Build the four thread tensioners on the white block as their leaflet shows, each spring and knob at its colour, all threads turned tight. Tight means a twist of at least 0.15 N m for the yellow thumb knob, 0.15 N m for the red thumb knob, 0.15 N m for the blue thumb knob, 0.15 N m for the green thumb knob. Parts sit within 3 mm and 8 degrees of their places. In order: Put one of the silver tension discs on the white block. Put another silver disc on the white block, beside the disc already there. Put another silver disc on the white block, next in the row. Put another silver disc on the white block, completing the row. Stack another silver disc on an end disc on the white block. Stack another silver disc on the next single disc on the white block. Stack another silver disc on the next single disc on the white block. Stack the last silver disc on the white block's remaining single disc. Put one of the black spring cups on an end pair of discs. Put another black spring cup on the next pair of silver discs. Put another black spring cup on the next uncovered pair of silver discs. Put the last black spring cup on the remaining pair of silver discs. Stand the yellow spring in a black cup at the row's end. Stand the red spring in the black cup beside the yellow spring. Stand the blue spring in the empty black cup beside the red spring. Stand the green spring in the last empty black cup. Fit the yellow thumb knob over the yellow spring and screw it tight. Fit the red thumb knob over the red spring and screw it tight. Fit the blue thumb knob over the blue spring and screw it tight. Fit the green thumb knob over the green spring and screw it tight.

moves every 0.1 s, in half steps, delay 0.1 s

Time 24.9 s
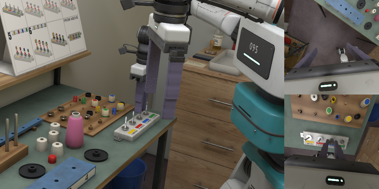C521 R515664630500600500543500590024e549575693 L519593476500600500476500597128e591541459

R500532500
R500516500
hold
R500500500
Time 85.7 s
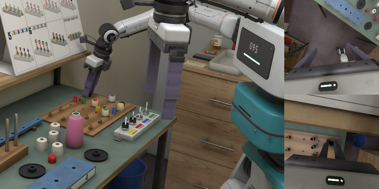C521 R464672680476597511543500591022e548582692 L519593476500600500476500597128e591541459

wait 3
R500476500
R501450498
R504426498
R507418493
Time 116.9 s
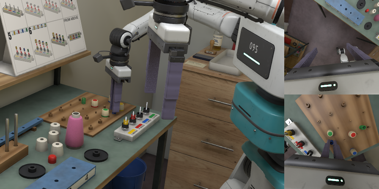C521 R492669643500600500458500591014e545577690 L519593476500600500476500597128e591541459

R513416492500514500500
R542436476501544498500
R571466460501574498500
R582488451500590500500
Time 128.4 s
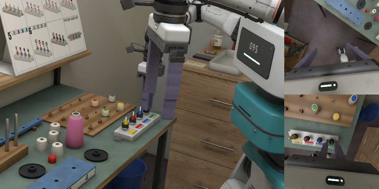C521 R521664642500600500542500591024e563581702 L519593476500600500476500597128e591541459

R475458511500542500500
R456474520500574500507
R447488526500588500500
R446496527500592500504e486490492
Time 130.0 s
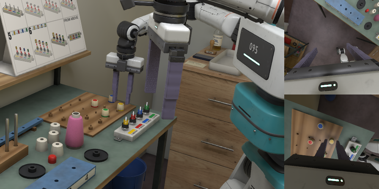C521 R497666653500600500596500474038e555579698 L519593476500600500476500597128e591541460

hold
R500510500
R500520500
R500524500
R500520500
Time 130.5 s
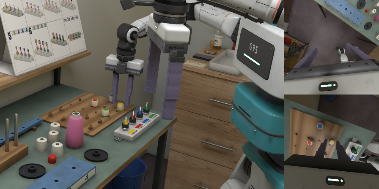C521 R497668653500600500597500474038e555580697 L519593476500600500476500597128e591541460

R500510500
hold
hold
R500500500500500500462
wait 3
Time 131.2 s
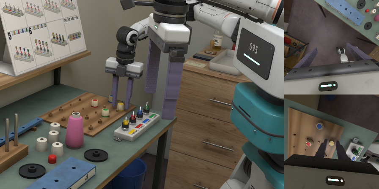C521 R497670653500600500596500474038e554580697 L519593476500600500476500597128e591541460

hold
hold
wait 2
R500476500
R501448498
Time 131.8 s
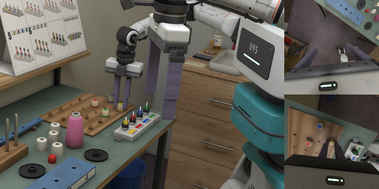C521 R498670653500600500596500474024e555580697 L519593476500600500476500597128e591541460

R501424496500494500500
R501418488500482500500e504478501
R504436471500452497500
R505464452501422498500
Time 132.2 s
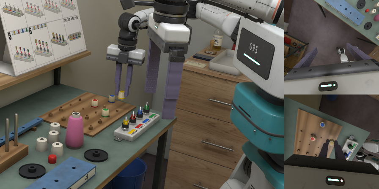C521 R498656652499600500598501480024e556578698 L519593476500600500476500597128e591541460

R508486441501406498500
R508496441500404500500
R508500441498404499500e470486476
R508500441498404499500e468482472
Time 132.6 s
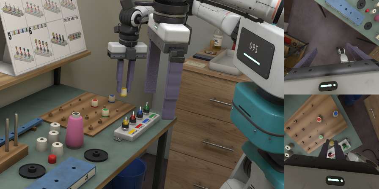C521 R499651639500600500586500551024e549574693 L519593476500600500476500597128e591541459

R506498440500406500500
R506500440499406502500
R508502441499404502500
R508500441500404500500
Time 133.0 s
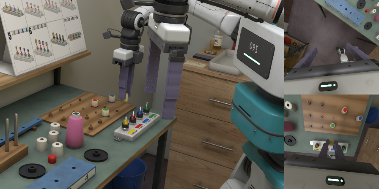C521 R501651626500600500530500595024e542572686 L519593476500600500476500597128e591541459

R508500441500404500500e467490461
R506500440498406499500e468490459
R508500441498406499500e471492462
R507500446500410500500
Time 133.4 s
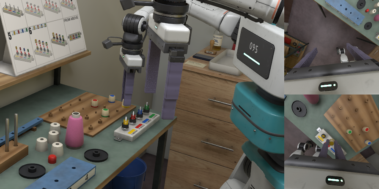C521 R502651613500600500460500592024e535570678 L519593476500600500476500597128e591541459

R506506458499432502500
R504510474500456500500
R502506487500478500500
hold
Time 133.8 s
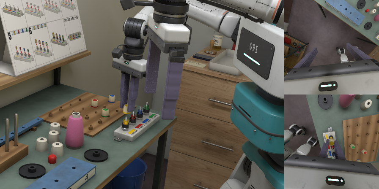C521 R504652605500600500425500566024e532570673 L519593476500600500476500597128e591541459

hold
hold
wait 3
R500508500
R500514500
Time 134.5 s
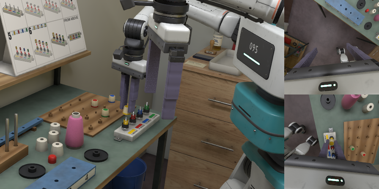C521 R504652605500600500423500564024e532571673 L519593476500600500476500597128e591541459

R500518500
R497516500
R500516500
R500514500
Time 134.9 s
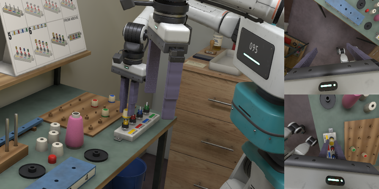C521 R503656605500600500423500564024e531572673 L519593476500600500476500597128e591541459

R500508500
hold
R500504500500498500500
hold
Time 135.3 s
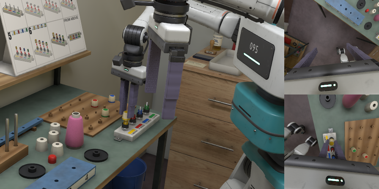C521 R504657605500600500423500564024e531573673 L519593476500600500476500597128e591541459

hold
R500504500500546500500
R499504502500590500500e500494497
R499504502500606500500
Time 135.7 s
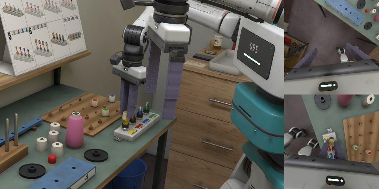C521 R504657605500600500439500579024e531573673 L519593476500600500476500597128e591541459

R500504500500608500500
R500504500500608500500
R500504500500608500500e500494497
R500504500500608500500
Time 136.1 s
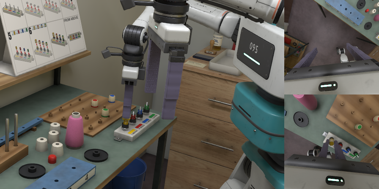C521 R504657605500600500524500597024e531571672 L519593476500600500476500597128e591541459

R500504500500608500500
R500504500500610500500e500496500
R500504500500610500500
R500504500500608500500
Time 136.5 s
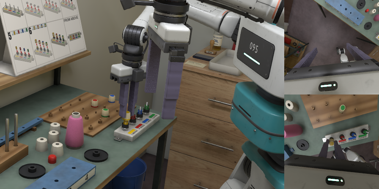C521 R504657605500600500582500558024e531571672 L519593476500600500476500597128e591541459

R500504500500608500500e502494501
R500504500500608500500
R500504500500608500500
R500504500500608500500e500496497
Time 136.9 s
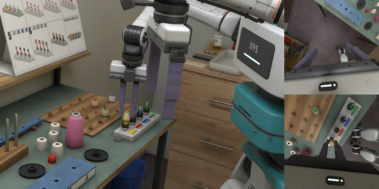C521 R504657605500600500598500482024e531570672 L519593476500600500476500597128e591541459

R500504500500608500500
R500504500500608500500
R500504500500610500500e501490498
R500504500500610500500
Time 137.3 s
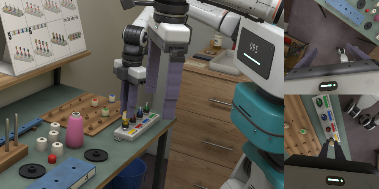C521 R504657605500600500555500416024e531569672 L519593476500600500476500597128e591541459

R500504500500608500500
R500504500500608500500
R500504500500608500500e500494497
R500504500500608500500
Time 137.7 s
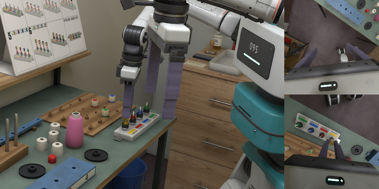C521 R504657605500600500468500405024e531567671 L519593476500600500476500597128e591541459

R500504500500608500500
R500504500500608500500e499490492
R500504500500608500500
R499504502500610500500
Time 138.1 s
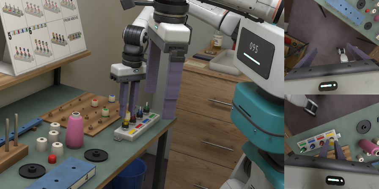C521 R504657605500600500414500449024e531566671 L519593476500600500476500597128e591541459

R499504502500602500500
R499504502500564500500
hold
hold
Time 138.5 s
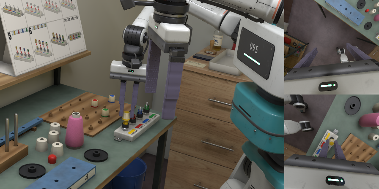C521 R504657605500600500400500505023e531565670 L519593476500600500476500597128e591541459

hold
R500504500500502500511
hold
hold
hold
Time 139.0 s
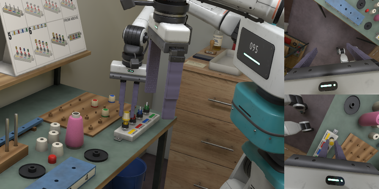C521 R504658605500600500400500506034e531565670 L519593476500600500476500597128e591541459

hold
hold
R500500500500474500500
R499500502500432500500e500500500
R499500502500402500500
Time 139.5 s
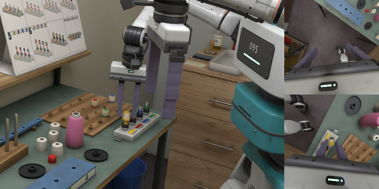C521 R504658605500600500400500498034e531565670 L519593476500600500476500597128e591541459

R500500500500392500500
R500500500500392500500
R498500499500392500500e498504499
R500500500500390500500
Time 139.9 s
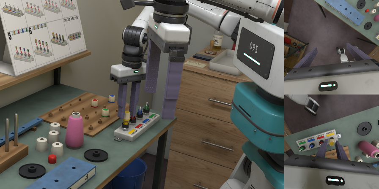C521 R504658605500600500430500429034e531567671 L519593476500600500476500597128e591541459

R500500500500390500500
R500500500500392500500
R500500500499392502500e500504500
R500500500499390502500
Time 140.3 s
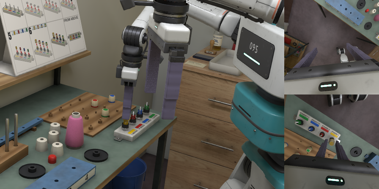C521 R504658605500600500504500400034e531568671 L519593476500600500476500597128e591541459

R500500500500390500500
R500500500500392500500e500504503
R500500500500392500500
R500500500500390500500
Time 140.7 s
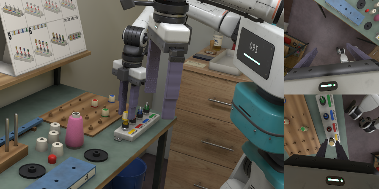C521 R503658605500600500582500443034e531569672 L519593476500600500476500597128e591541459

R500500500500390500500e500502500
R500500500500392500500
R500500500500392500500
R500500500500392500500
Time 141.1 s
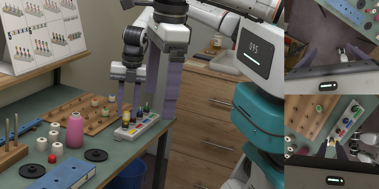C521 R504658605500600500599500512034e531570672 L519593476500600500476500597128e591541459

R500500500500390500500e500500500
R500500500500390500500
R500500500500392500500
R500502500500392500500
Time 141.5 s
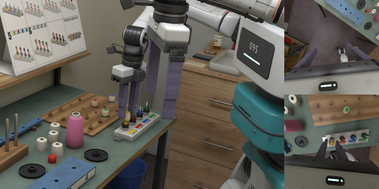C521 R504658605500600500558501581034e531571672 L519593476500600500476500597128e591541459

R500500500500390500500e498502496
R500500500502390501500
R500500500502392501500
R502500501501392498500
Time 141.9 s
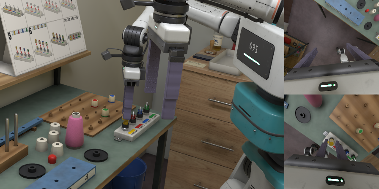C521 R503658605500600500480500598034e531572673 L519593476500600500476500597128e591541459

R500500500500392500500e500500500
R500500500500416500500
R500500500500458500500
hold
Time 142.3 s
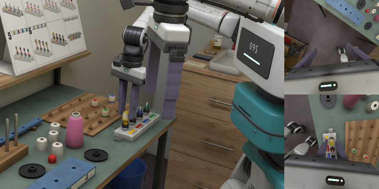C521 R504658605500600500417500556034e531573673 L519593476500600500476500597128e591541459

hold
R500500500500502500466
hold
hold
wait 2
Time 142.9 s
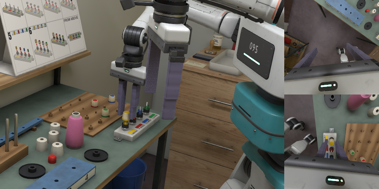C521 R504658605500600500416500555034e531573673 L519593476500600500476500597128e591541459

hold
R500500500500524500500
R500500500500568500500
R500500500500598500500
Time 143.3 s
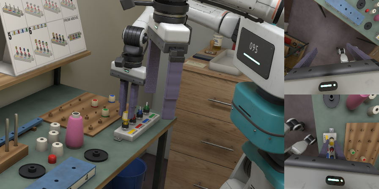C521 R504658605500600500420500561024e531573673 L519593476500600500476500597128e591541459

R500500500500608500500e500494497
R500500500500608500500
R500500500500608500500
R500500500500610500500e500494497
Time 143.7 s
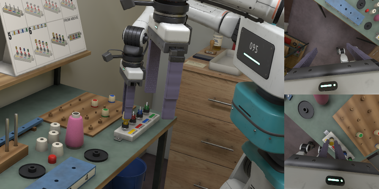C521 R504658605500600500485500599024e531572673 L519593476500600500476500597128e591541459

R500500500500610500500
R500500500500608500500
R500500500500608500500e500494497
R500500500500610500500
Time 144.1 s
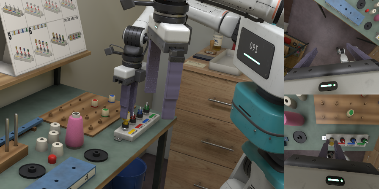C521 R504658605500600500563500578024e531572673 L519593476500600500476500597128e591541459

R500500500500610500500
R500500500500608500500e499492494
R500500500500608500500
R500500500500610500500
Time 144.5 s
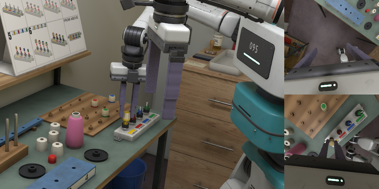C521 R504658605500600500600500507024e531570672 L519593476500600500476500597128e591541459

R500500500500610500500
R500500500500610500500e500492497
R500500500500608500500
R500500500498608499500
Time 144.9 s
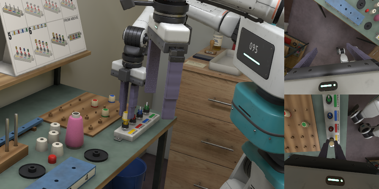C521 R504658605500600500573500432024e531569672 L519593476500600500476500597128e591541459

R500500500498610499500e501492498
R500500500500610500500
R500500500500608500500
R500500500500608500500
